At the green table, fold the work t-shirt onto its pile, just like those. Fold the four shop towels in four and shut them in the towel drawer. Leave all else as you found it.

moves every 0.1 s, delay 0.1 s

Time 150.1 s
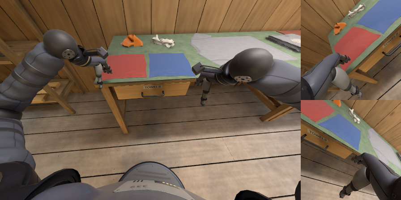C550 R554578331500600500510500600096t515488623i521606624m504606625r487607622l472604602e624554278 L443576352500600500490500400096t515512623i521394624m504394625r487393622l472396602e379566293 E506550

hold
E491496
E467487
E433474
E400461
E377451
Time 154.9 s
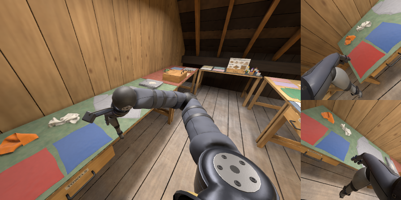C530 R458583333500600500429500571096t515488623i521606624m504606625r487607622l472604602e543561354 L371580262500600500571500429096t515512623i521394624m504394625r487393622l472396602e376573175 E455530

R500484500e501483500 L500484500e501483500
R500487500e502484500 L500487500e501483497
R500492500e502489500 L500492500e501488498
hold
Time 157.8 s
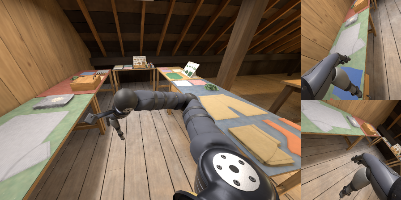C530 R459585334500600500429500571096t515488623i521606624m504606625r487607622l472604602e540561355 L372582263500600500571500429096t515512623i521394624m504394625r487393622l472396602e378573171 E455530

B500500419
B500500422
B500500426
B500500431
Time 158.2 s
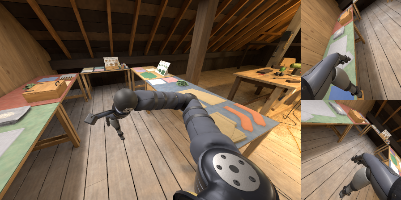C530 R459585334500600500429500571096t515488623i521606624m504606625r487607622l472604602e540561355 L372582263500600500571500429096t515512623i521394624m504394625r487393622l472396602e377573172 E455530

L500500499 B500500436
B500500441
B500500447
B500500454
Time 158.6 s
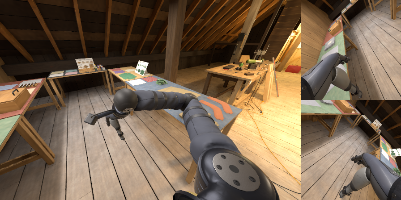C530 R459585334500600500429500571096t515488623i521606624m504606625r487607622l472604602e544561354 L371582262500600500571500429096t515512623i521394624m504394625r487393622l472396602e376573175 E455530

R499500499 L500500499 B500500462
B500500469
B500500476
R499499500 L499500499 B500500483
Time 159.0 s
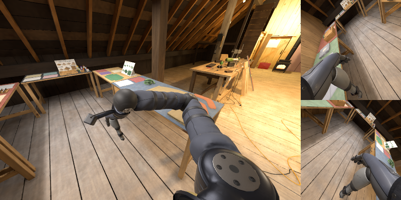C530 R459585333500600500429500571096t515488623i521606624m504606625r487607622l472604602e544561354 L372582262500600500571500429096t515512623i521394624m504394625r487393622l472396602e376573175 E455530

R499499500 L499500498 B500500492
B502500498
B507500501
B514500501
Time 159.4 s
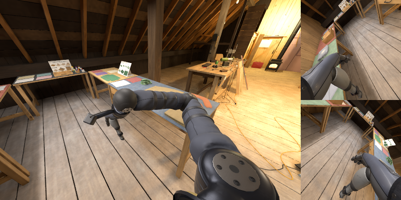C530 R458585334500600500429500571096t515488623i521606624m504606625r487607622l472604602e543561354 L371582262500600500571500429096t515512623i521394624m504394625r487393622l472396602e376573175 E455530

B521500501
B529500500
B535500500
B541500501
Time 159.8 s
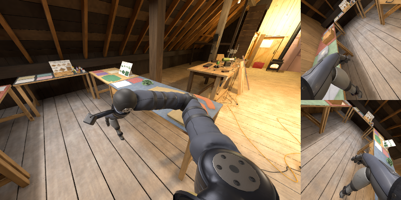C530 R458584334500600500429500571096t515488623i521606624m504606625r487607622l472604602e544561353 L371582262500600500571500429096t515512623i521394624m504394625r487393622l472396602e377573174 E455530

B547500501
B553500501
B558500501
B562500501
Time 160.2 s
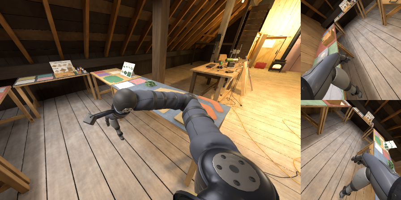C530 R458584334500600500429500571096t515488623i521606624m504606625r487607622l472604602e545561352 L371582262500600500571500429096t515512623i521394624m504394625r487393622l472396602e378573173 E455530

B566500501
B569500501
B571500501
B573500501
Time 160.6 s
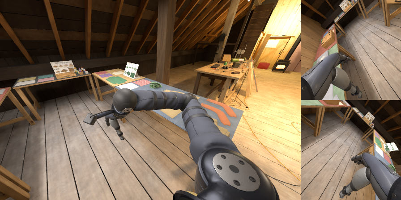C530 R458585334500600500429500571096t515488623i521606624m504606625r487607622l472604602e546561352 L371582262500600500571500429096t515512623i521394624m504394625r487393622l472396602e379573172 E455530

B574500501
B574500501
B574500501
R500500499 B573500501
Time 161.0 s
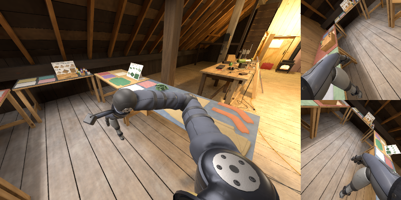C530 R458585334500600500429500571096t515488623i521606624m504606625r487607622l472604602e546561351 L371582262500600500571500429096t515512623i521394624m504394625r487393622l472396602e379573172 E455530

B571500501
B568500501
B565500500
B562500500
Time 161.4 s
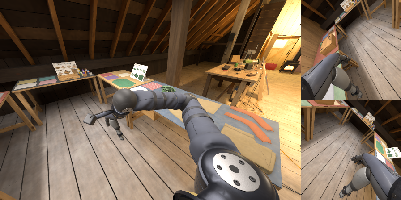C530 R458585333500600500429500571096t515488623i521606624m504606625r487607622l472604602e546561351 L371582262500600500571500429096t515512623i521394624m504394625r487393622l472396602e379573172 E455530

B558500501
B553500501
B547500501
B541500500
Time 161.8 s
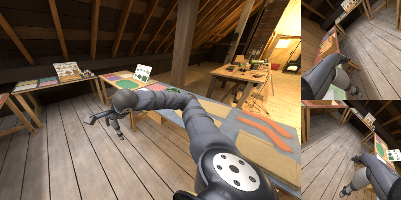C530 R458585333500600500429500571096t515488623i521606624m504606625r487607622l472604602e545561352 L371582262500600500571500429096t515512623i521394624m504394625r487393622l472396602e378573173 E455530

B534500500
B528500500
B521500501
B514500500
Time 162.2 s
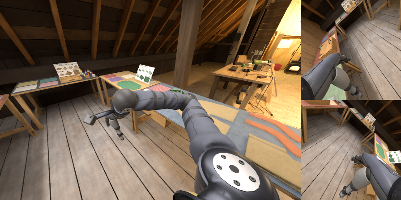C530 R458585333500600500429500571096t515488623i521606624m504606625r487607622l472604602e544561354 L371582262500600500571500429096t515512623i521394624m504394625r487393622l472396602e376573174 E455530

B507500500
B502500502
B502500507
B505500514
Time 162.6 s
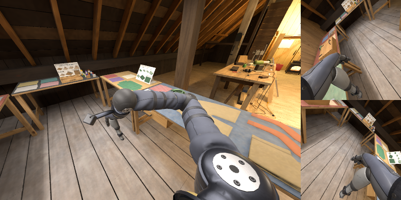C530 R458585333500600500429500571096t515488623i521606624m504606625r487607622l472604602e543561354 L371582262500600500571500429096t515512623i521394624m504394625r487393622l472396602e376573175 E455530

B508500522
B510500529
B513500535
L500499498 B515500541
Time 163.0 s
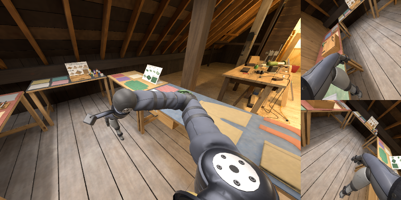C530 R458585333500600500429500571096t515488623i521606624m504606625r487607622l472604602e546561353 L371582262500600500571500429096t515512623i521394624m504394625r487393622l472396602e376573176 E455530

B517501547
R499500500 B519501554
B521501558
R498500500 B523501563
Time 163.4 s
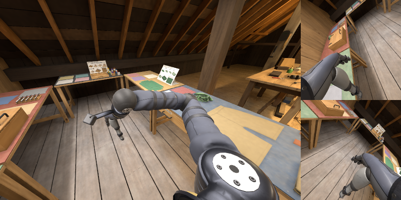C530 R458585333500600500429500571096t515488623i521606624m504606625r487607622l472604602e546561353 L371582262500600500571500429096t515512623i521394624m504394625r487393622l472396602e376573176 E455530

R499500499 B525502568
B526502572
L499501499 B527502575
B529502578
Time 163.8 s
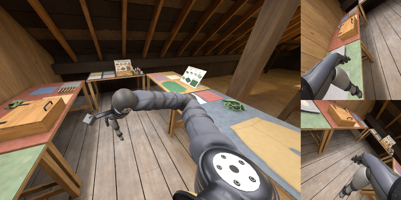C530 R458585333500600500429500571096t515488623i521606624m504606625r487607622l472604602e547561352 L371582262500600500571500429096t515512623i521394624m504394625r487393622l472396602e376573177 E455530

L500500499 B530502582
B531502583
L499500499 B531503585
B531503587
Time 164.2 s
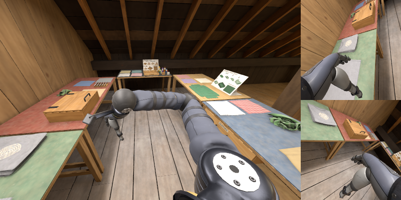C530 R458585333500600500429500571096t515488623i521606624m504606625r487607622l472604602e548561352 L371582261500600500571500429096t515512623i521394624m504394625r487393622l472396602e376573177 E455530

R499499499 B531503587
B532503585
B532503585
B531503583
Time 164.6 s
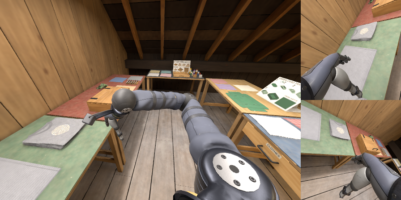C530 R458585333500600500429500571096t515488623i521606624m504606625r487607622l472604602e548561352 L371582261500600500571500429096t515512623i521394624m504394625r487393622l472396602e376573177 E455530

B530503582
B529503579
B528503577
B527502573
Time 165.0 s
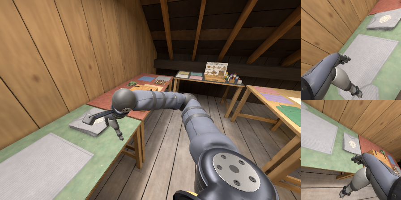C530 R458585333500600500429500571096t515488623i521606624m504606625r487607622l472604602e543561354 L371582261500600500571500429096t515512623i521394624m504394625r487393622l472396602e376573174 E455530

B526502569
R501500500 B525502565
B523502562
B520502556
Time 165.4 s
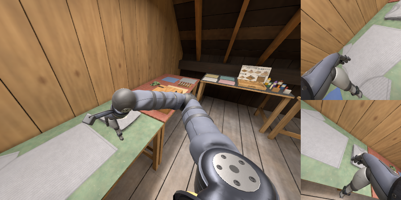C530 R458585333500600500429500571096t515488623i521606624m504606625r487607622l472604602e547561352 L371582261500600500571500429096t515512623i521394624m504394625r487393622l472396602e376573176 E455530

L501499500 B518502551
B517502546
R502500500 B515501540
B512501533
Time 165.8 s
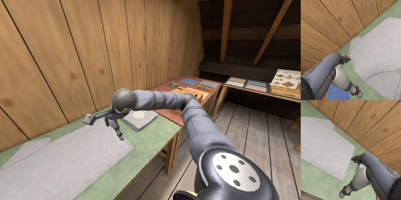C530 R458585333500600500429500571096t515488623i521606624m504606625r487607622l472604602e545561353 L371582262500600500571500429096t515512623i521394624m504394625r487393622l472396602e376573176 E455530

B509501527
B507501521
L501500500 B505501515
R502499500 L501500501
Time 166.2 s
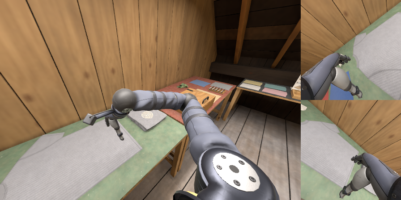C530 R458585333500600500429500571096t515488623i521606624m504606625r487607622l472604602e544561354 L371582262500600500571500429096t515512623i521394624m504394625r487393622l472396602e376573175 E455530

hold
hold
hold
hold
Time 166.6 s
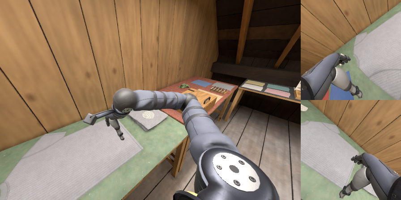C530 R458585334500600500429500571096t515488623i521606624m504606625r487607622l472604602e543561354 L371582262500600500571500429096t515512623i521394624m504394625r487393622l472396602e376573175 E455530

hold
hold
R500500500
hold
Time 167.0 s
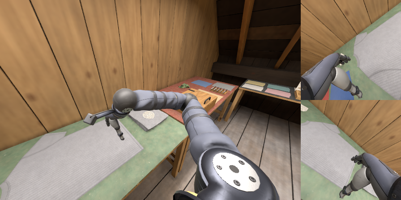C530 R458585334500600500429500571096t515488623i521606624m504606625r487607622l472604602e544561354 L371582262500600500571500429096t515512623i521394624m504394625r487393622l472396602e376573175 E455530

hold
B500500500
E512507
E539521
E573539
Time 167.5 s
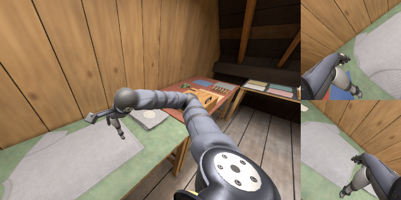C530 R461584334500600500431500572096t515488623i521606624m504606625r487607622l472604602e546561353 L372582265500600500569500428096t515512623i521394624m504394625r487393622l472396602e375573178 E456531

E599554
E607558
E594551
E563534
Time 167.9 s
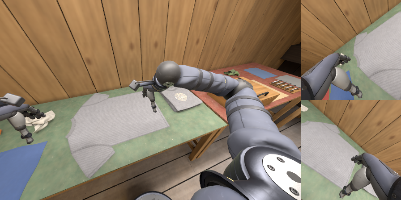C542 R504580343500600500464500593096t515488623i521606624m504606625r487607622l472604602e590556328 L395578313500600500536500407096t515512623i521394624m504394625r487393622l472396602e365568231 E479543

hold
hold
hold
hold
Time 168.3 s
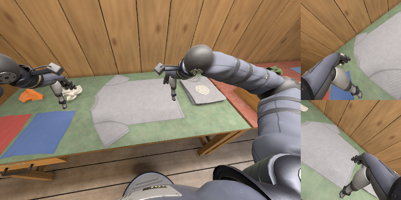C547 R522579342500600500479500598096t515488623i521606624m504606625r487607622l472604602e604555313 L410576329500600500521500402096t515512623i521394624m504394625r487393622l472396602e366567254 E488548

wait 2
R504503502t500503501i500497501m500497500r500497500l500498501 L504503498500503500500t500497501i500503501m500503500r500503500l500502501
R508506504500501500500t500511501i500489501m500488500r500488500l500491504 L508507495500507500500t500489501i500511501m500512500r500512500l500509504
R513510505t500512501i500489501m500488500r500488500 L513511492500512500500t500488501i500511501m500512500r500512500
R516512507500501500500t500512500i500488500m500488500r500489500 L515514491500514500500t500488500i500512500m500512500r500512500
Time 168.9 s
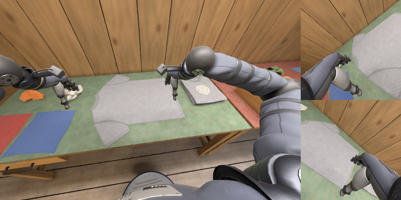C548 R525581344500600500480500598084t515497625i521596626m504597625r488597622l472597606e607556310 L413579328500600500511500401084t515503625i521404626m504403625r487403622l472403606e366568252 E488548

R517515507500501500500t500511500i500489500m500488500r500488500l501494503 L516516491500515500500t500489500i500511500m500512500r500512500l501506503
R517516508500502500500t500512500i500489500m500488500r500488500l501487503 L517518490500516500500t500488500i500511500m500512500r500512500l501513503
R517518508t500513500i500489500m500488500r500488500 L517519490500516500500t500487500i500511500m500512500r500512500
R517519508500501500500t500504500i500499500m500499500r500495500l500493501 L516520491500515500500t500496500i500501500m500501500r500505500l500507501
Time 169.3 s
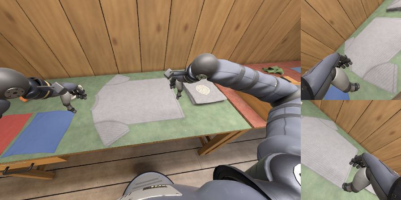C548 R532588347500600500482500598056t515511624i521583626m504583625r488583622l473584609e614558304 L420586324500600500488500401057t515489624i521417626m504418625r488417622l473416609e365570247 E488548

R517521508500502500500t501514498i500494499m500497499r500496500l500496500 L516522491500515499500t501486498i500506499m500503499r500504500l500504500
R517522508t500503500i500496500m500496500r500497500l500497500 L516524491500515499500t500497500i500504500m500503500r500503500l500503500
R517524508t500499500i500499500m500498500 L516525491500515500500t500501500i500501500m500502500
R517526508501501500500t500509499i500493500m500495500 L516527491500516500500t500491499i500507500m500505500
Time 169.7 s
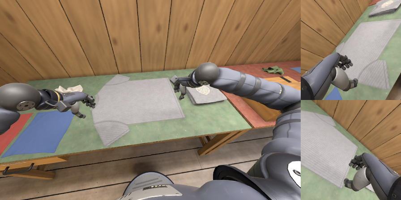C548 R539597350500600499484501599046t515518624i521578625m504579625r488578622l473580609e619560298 L427596320500600500466500406046t515482624i521422625m504421625r488422622l473420609e365574243 E488548

R517529507t500499500i500499500m500499500 L516530491500516500500t500501500i500501500m500502500
R516530507500501500500 L516532491500515500500
R515532507500502500500 L515533492500514500500
R514533506 L514534493500513500500
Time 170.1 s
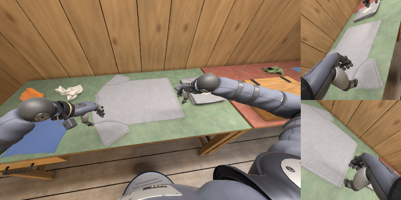C548 R545608353500600500485500599044t515518624i521577625m504577625r488578622l473580609e621561293 L433608317500600500448500414044t515482624i521423625m504423625r488422622l473420609e365577241 E488548

R512534505 L513535493500512499500
R511535505 L512536494500512499500
R510536504 L509537495500510500500
R509536503 L508537496500509500500
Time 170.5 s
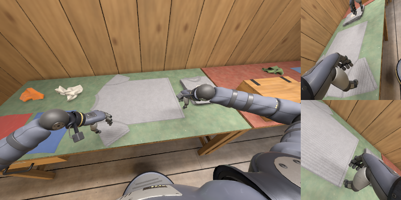C548 R550623356500600500486500599045t515517624i521577625m504577625r488578622l473580609e623564290 L438623314500600500434500425045t515483624i521423625m504423625r488422622l473420609e367582239 E488548

R507536503 L508537496500508500500
R506536503 L507536496500507500500
R505534502 L505533497500505500500
R503529501 L503529498500504500500
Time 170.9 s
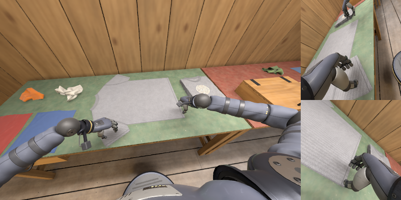C548 R553639357500600500486500599045t515517624i521577625m504578625r488578622l473580609e623568289 L441639312500600500426500433045t515483624i521423625m504423625r488422622l473420609e370588238 E488548

R502522500 L502522499500503500500
R501515500 L502515499
R501508500 L501508500
hold
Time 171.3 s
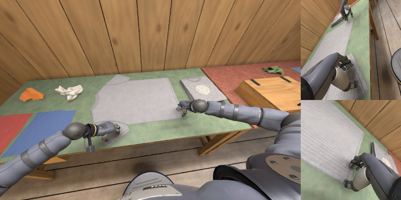C548 R554647357500600500486500599045t515517624i521577625m504578625r488578622l473580609e621572289 L442647312500600499423500436045t515483624i521423625m504423625r488422622l473420609e372592238 E488548

hold
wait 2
R500503501 L499503500
R500506501 L500506500
R500508500 L500507500
